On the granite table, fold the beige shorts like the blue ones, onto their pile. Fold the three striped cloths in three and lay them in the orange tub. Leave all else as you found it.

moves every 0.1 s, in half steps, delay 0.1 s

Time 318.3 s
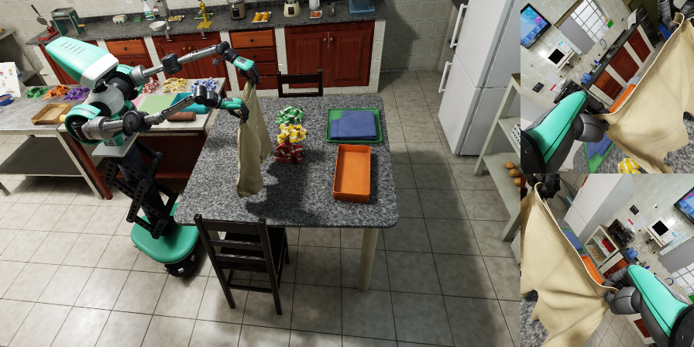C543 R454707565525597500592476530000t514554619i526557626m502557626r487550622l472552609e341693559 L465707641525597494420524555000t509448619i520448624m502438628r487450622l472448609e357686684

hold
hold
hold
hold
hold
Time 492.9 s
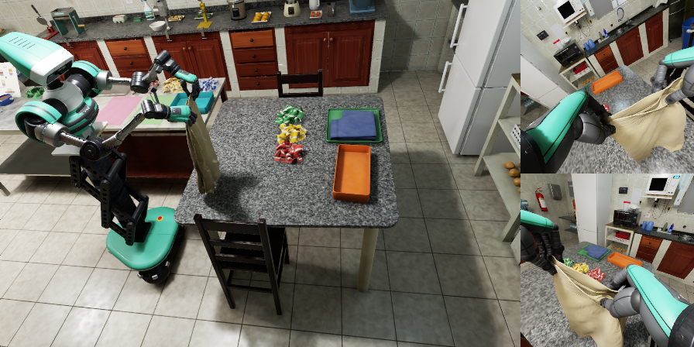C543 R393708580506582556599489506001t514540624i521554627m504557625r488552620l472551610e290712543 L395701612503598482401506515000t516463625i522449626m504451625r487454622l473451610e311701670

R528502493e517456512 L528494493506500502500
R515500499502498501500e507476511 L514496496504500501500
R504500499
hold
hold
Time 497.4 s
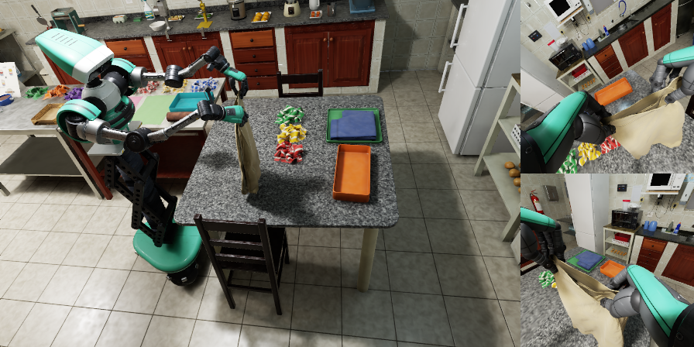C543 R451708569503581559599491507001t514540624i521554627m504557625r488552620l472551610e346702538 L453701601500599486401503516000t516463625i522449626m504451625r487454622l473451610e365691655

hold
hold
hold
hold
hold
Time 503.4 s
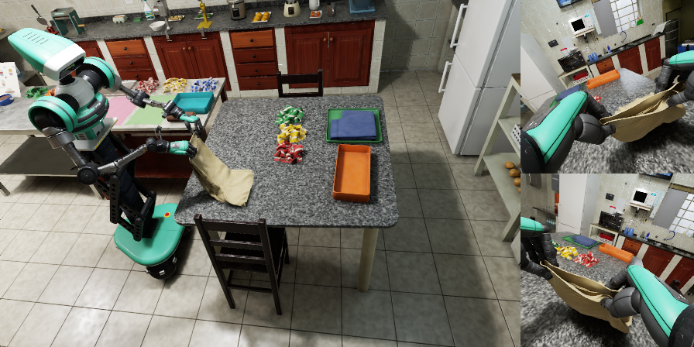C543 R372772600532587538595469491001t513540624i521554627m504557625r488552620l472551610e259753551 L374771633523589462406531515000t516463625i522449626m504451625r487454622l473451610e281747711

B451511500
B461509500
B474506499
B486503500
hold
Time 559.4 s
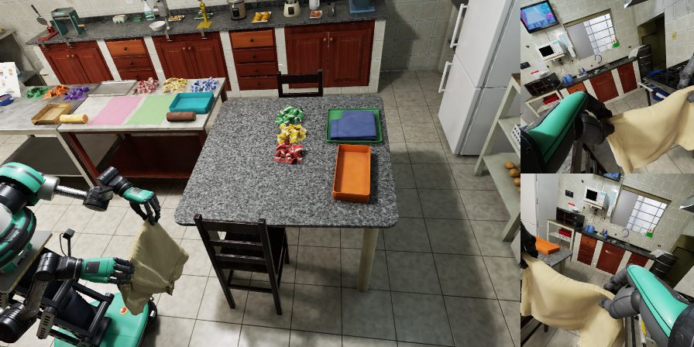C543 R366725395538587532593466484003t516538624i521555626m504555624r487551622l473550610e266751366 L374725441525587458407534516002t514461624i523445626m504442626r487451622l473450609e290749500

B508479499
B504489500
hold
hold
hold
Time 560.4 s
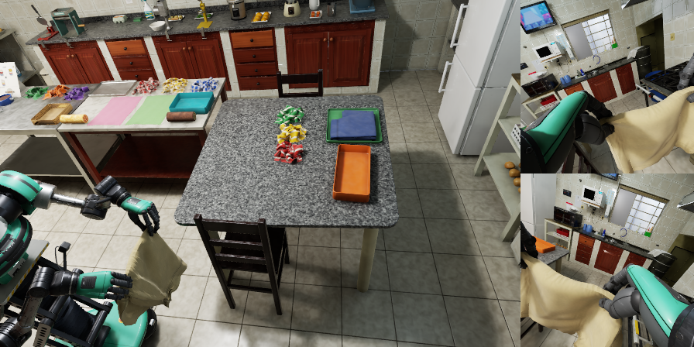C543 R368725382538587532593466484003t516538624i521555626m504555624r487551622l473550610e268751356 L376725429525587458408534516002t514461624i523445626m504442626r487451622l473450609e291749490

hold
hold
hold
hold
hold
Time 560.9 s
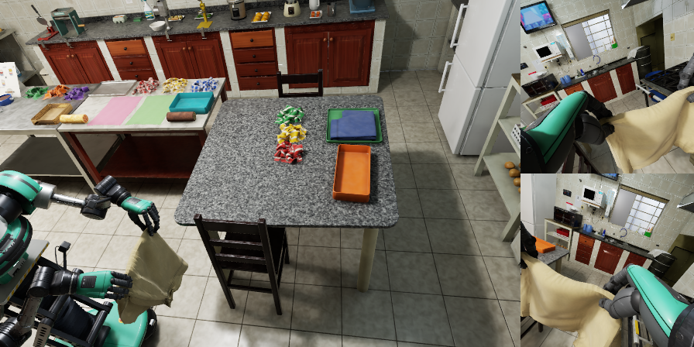C543 R368725383538587532593466484003t516538624i521555626m504555624r487551622l473550610e268751356 L376725429525587457408534516002t514461624i523445626m504442626r487451622l473450609e291749490

hold
hold
hold
hold
hold
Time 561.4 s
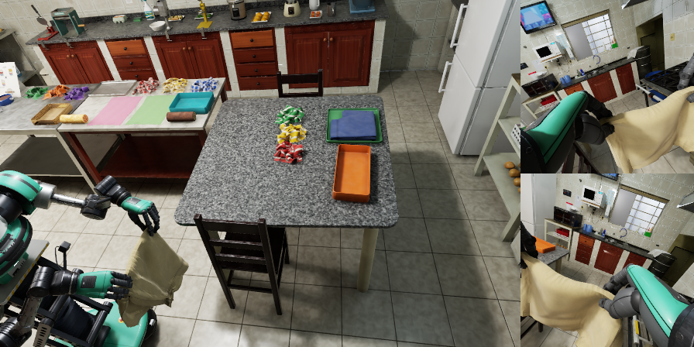C543 R368725383538587532593466484003t516538624i521555626m504555624r487551622l473550610e268751356 L376725429525587457408534516002t514461624i523445626m504442626r487451622l473450609e291749490

hold
hold
hold
hold
hold
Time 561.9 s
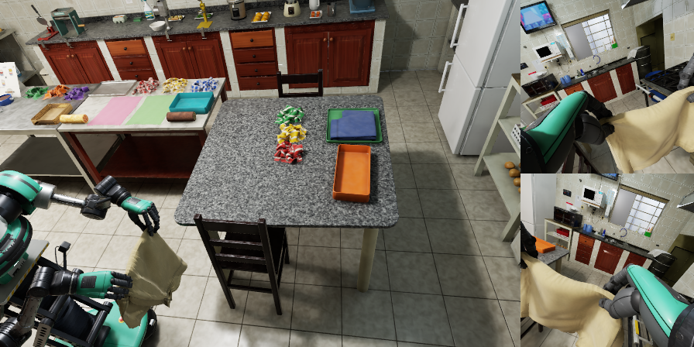C543 R368725383538587532593466484003t516538624i521555626m504555624r487551622l473550610e268751356 L376725429525587457408534516002t514461624i523445626m504442626r487451622l473450609e291749490

hold
hold
hold
hold
hold
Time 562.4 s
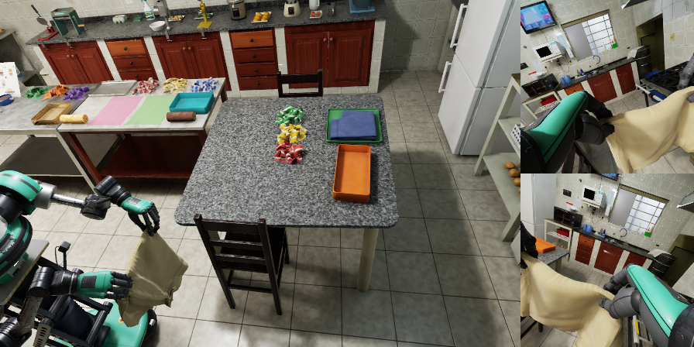C543 R368725383538587532593466484003t516538624i521555626m504555624r487551622l473550610e268751356 L376725429525587457408534516002t514461624i523445626m504442626r487451622l473450609e291749490

hold
hold
hold
hold
hold
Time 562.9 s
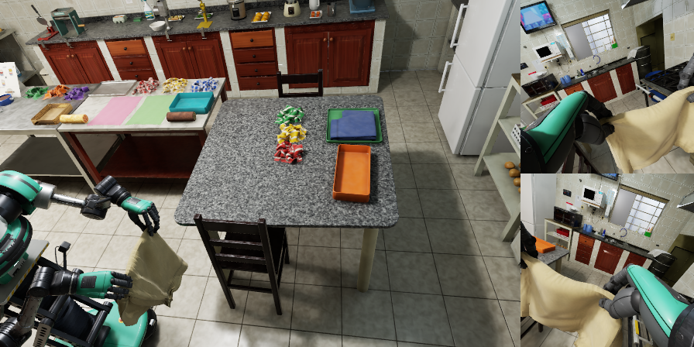C543 R368725383538587532593466484003t516538624i521555626m504555624r487551622l473550610e268751356 L376725429525587457408534516002t514461624i523445626m504442626r487451622l473450609e291749490

hold
hold
hold
hold
hold
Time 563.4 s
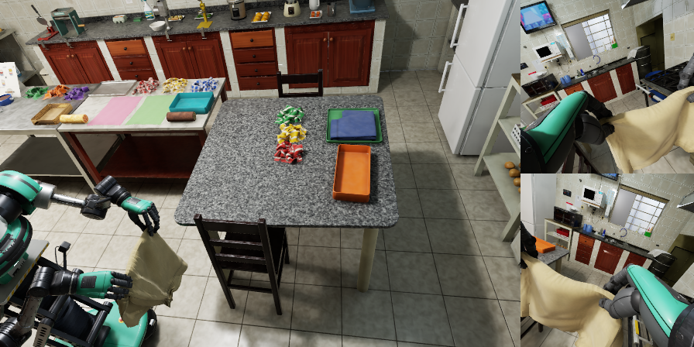C543 R368725383538587532593466484003t516538624i521555626m504555624r487551622l473550610e268751356 L376725429525587457408534516002t514461624i523445626m504442626r487451622l473450609e291749490

hold
hold
hold
hold
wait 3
B502500500
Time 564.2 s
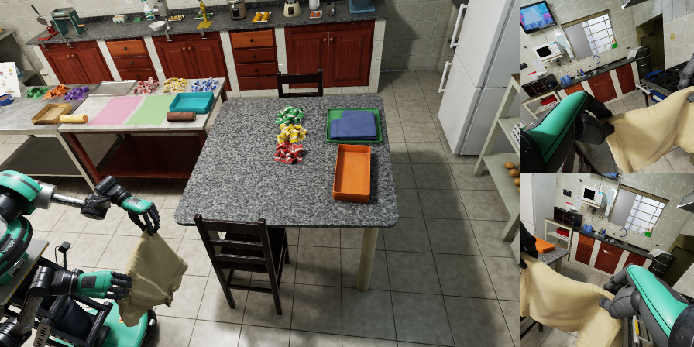C543 R368725383538587532593466484003t516538624i521555626m504555624r487551622l473550610e268751356 L376725429525587457408534516002t514461624i523445626m504442626r487451622l473450609e291749490

B503500500
B505500500
B506500500
B507500500
B508500500
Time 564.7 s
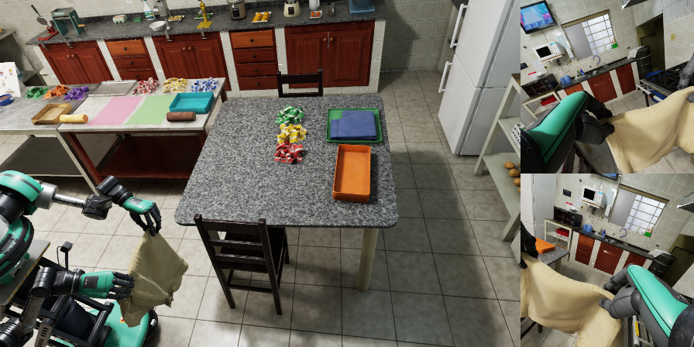C543 R370725382538587532593466484003t516538624i521555626m504555624r487551622l473550610e270751356 L378725429525587457408534516002t514461624i523445626m504442626r487451622l473450609e293749490

B509500500
B510500500
B512501500
B513501500
B515500500
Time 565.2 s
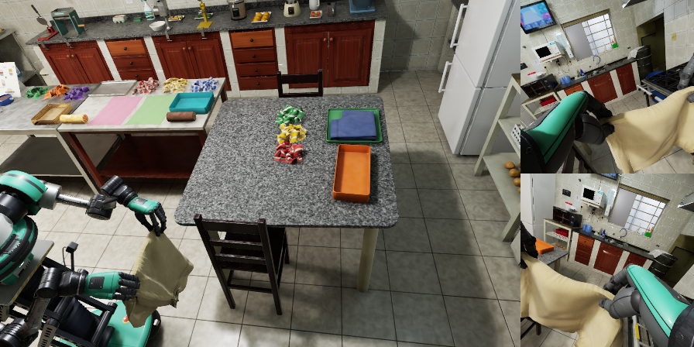C543 R375725382538587532593466484003t516538624i521555626m504555624r487551622l473550610e275751355 L383724428525587457408534516002t514461624i523445626m504442626r487451622l473450609e298749489

B515500500
B517500500
B518501500
B519500500
B520501500
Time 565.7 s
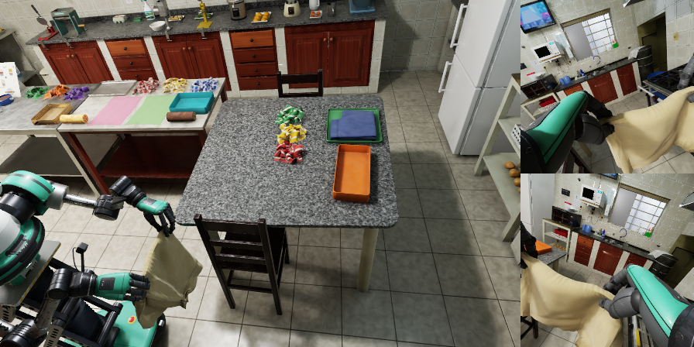C543 R382725380538587532593466484003t516538624i521555626m504555624r487551622l473550610e283751354 L390724427525587457408534516002t514461624i523445626m504442626r487451622l473450609e306749488

B521500500
B523501500
B524500500
B525501500
B525501500
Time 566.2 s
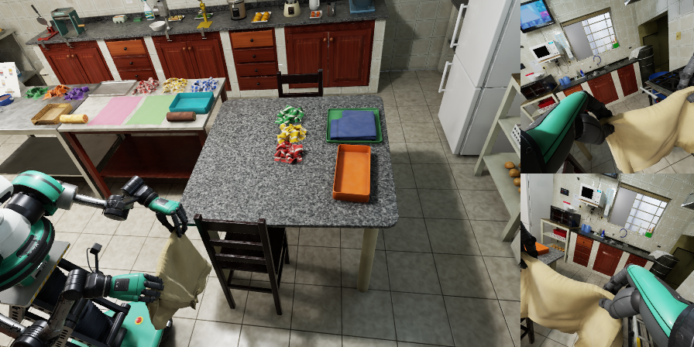C543 R395725379538587532593466484003t516538624i521555626m504555624r487551622l473550610e294751352 L403725425525587457408534516002t514461624i523445626m504442626r487451622l473450609e317749486

B526501500
B528500500
B529500500
B530501500
B531501500
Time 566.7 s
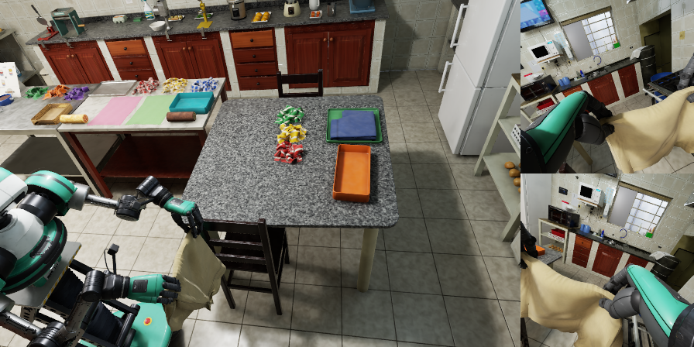C543 R409725377538587532593466484003t516538624i521555626m504555624r487551622l473550610e308751350 L417725423525587457408534516002t514461624i523445626m504442626r487451622l473450609e331749484

B532501500
B532501500
B533501500
B534500500
B535500500
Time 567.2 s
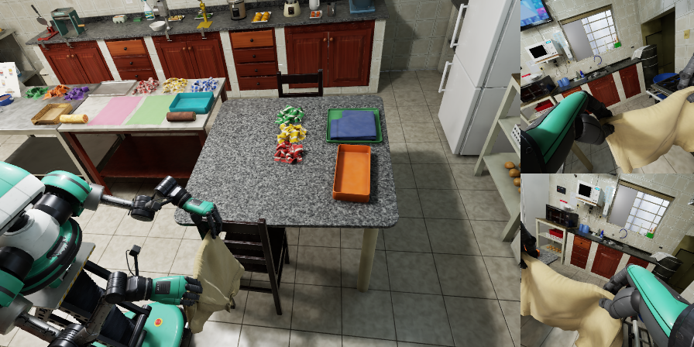C543 R425725374538587532593466484003t516538624i521555626m504555624r487551622l473550610e324751348 L434725421525587457408534516002t514461624i523445626m504442626r487451622l473450609e348749482

B536501500
B537501500
B537501500
B538501500
B539501500
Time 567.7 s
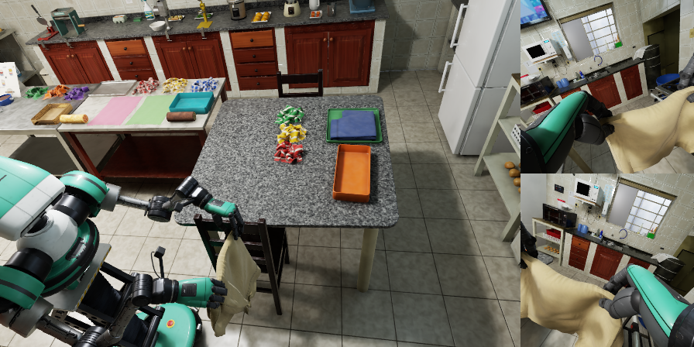C543 R444725372538587532593466484003t516538624i521555626m504555624r487551622l473550610e343751345 L452725418525587457408534516002t514461624i523445626m504442626r487451622l473450609e366749479

B540501500
B540501500
B540501500
B541501500
B542501500
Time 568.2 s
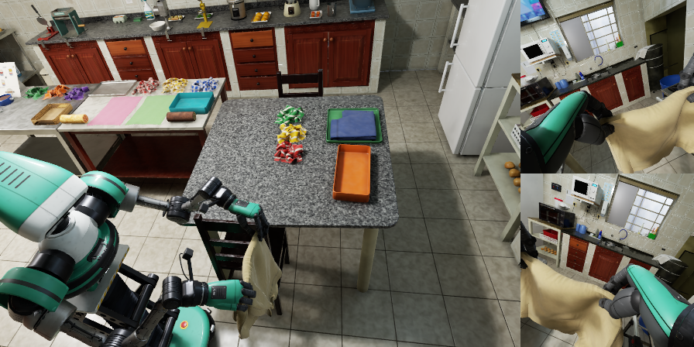C543 R465725368538587532593466484003t516538624i521555626m504555624r487551622l473550610e363751342 L473725415525587457408534516002t514461624i523445626m504442626r487451622l473450609e386749476

B542501500
B542501500
B543501500
B544501500
B544501500
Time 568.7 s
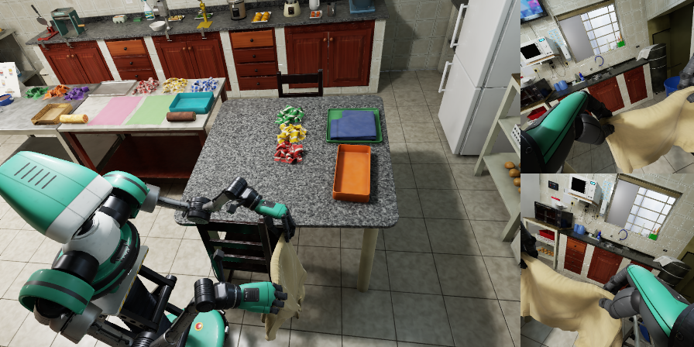C543 R486725365538587532593466484003t516538624i521555626m504555624r487551622l473550610e385751339 L495725412525587457408534516002t514461624i523445626m504442626r487451622l473450609e408749473

B544501500
B544501500
B544501500
B545501500
B545501500
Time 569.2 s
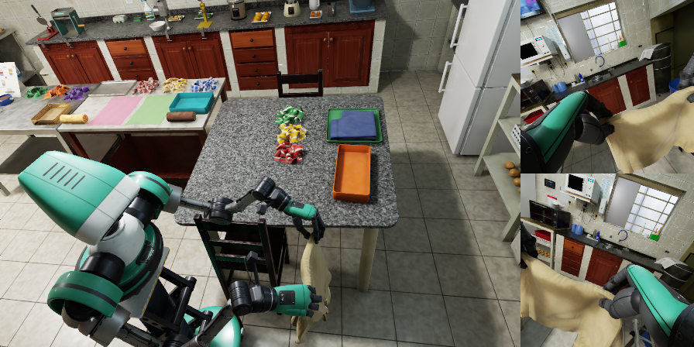C543 R509725362538587532593466484003t516538624i521555626m504555624r487551622l473550610e407751336 L517725409525587457408534516002t514461624i523445626m504442626r487451622l473450609e431749469

B545501500
B545501500
B545501500
B545501500
B545501500
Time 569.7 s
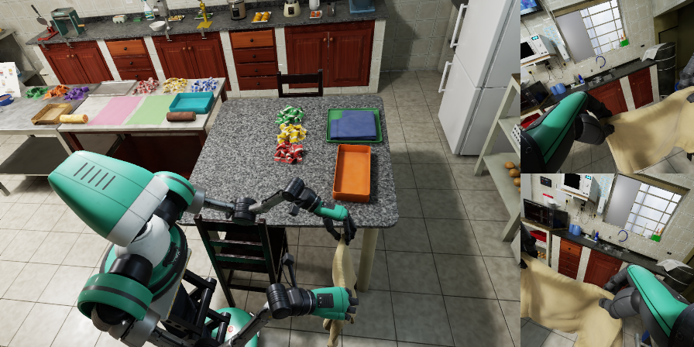C543 R532725359538587532593466484003t516538624i521555626m504555624r487551622l473550610e430751332 L541725405525587457408534516002t514461624i523445626m504442626r487451622l473450609e454749466

B545501500
B545501500
B545501500
B545501500
B544501500
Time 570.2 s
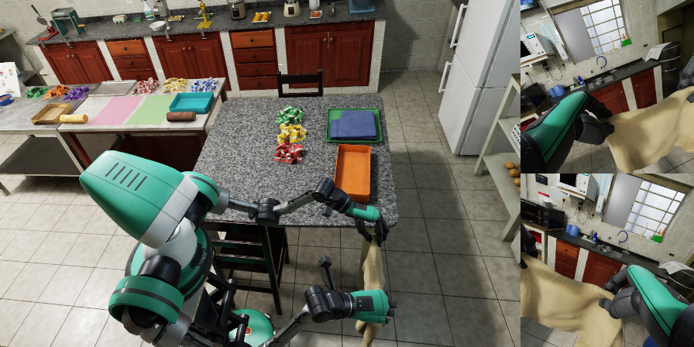C543 R556725355538587532593466484003t516538624i521555626m504555624r487551622l473550610e453751329 L564725402525587457408534516002t514461624i523445626m504442626r487451622l473450609e477749463

B544501500
B544501500
B544501500
B543501500
B543501500
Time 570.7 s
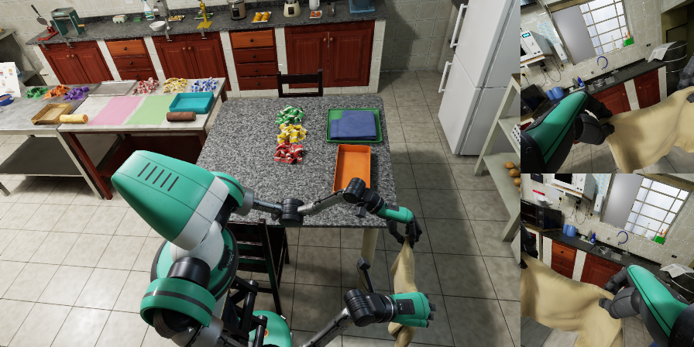C543 R578725352538587532593466484003t516538624i521555626m504555624r487551622l473550610e476751326 L586725398525587457408534516002t514461624i523445626m504442626r487451622l473450609e500749459

B543501500
B542501500
B542501500
B541501500
B541501500
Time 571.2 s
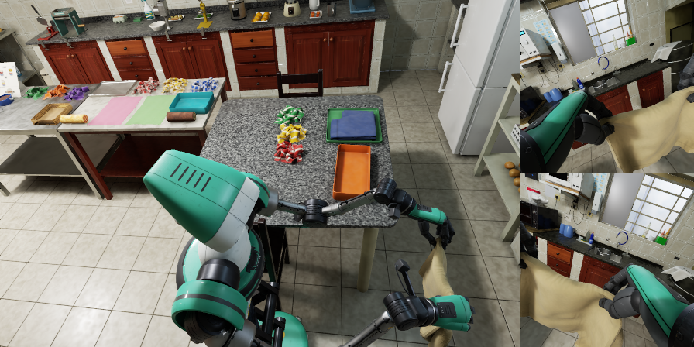C543 R600725349538587532593466484003t516538624i521555626m504555624r487551622l473550610e498751322 L608725395525587457408534516002t514461624i523445626m504442626r487451622l473450609e521749456

B540501500
B539501500
B538501500
B538501500
B538501500
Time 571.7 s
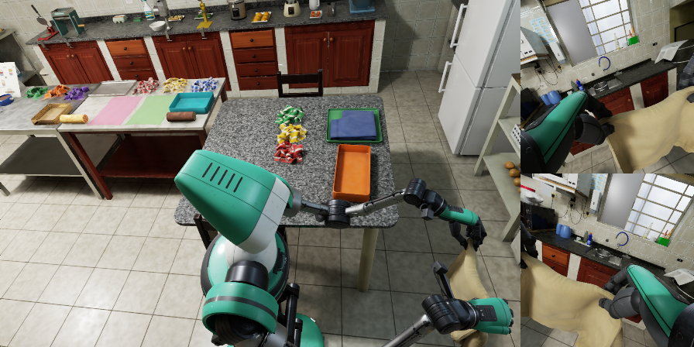C543 R620725346538587532593466484003t516538624i521555626m504555624r487551622l473550610e518751319 L628725392525587457408534516002t514461624i523445626m504442626r487451622l473450609e542749453

B537501500
B536501500
B535501500
B534501500
B533501500
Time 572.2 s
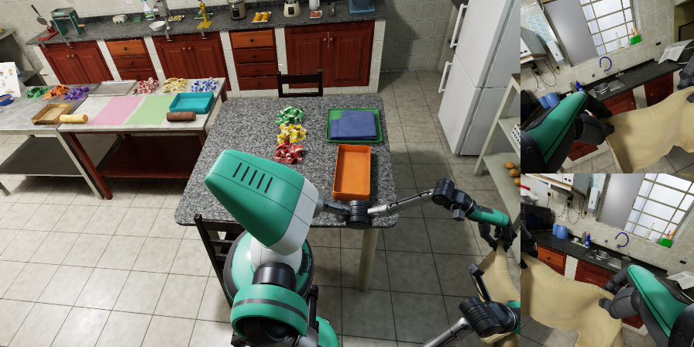C543 R639725343538587532593466484003t516538624i521555626m504555624r487551622l473550610e537751317 L647725390525587457408534516002t514461624i523445626m504442626r487451622l473450609e561749451

B533501500
B532500500
B531500500
B530501500
B529501500
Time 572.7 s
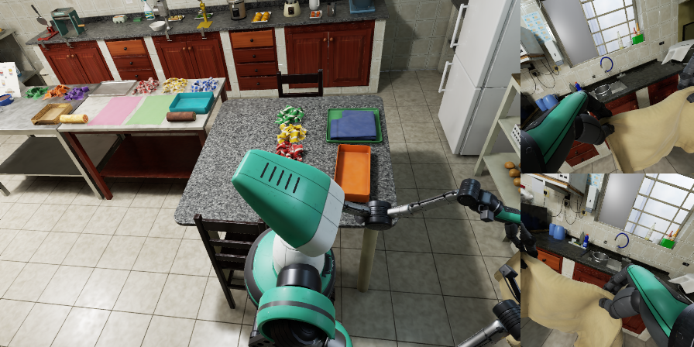C543 R655725341538587532593466484003t516538624i521555626m504555624r487551622l473550610e554751314 L663725387525587457408534516002t514461624i523445626m504442626r487451622l473450609e577749448

B527501500
B526500500
B526501500
B525500500
B524501500
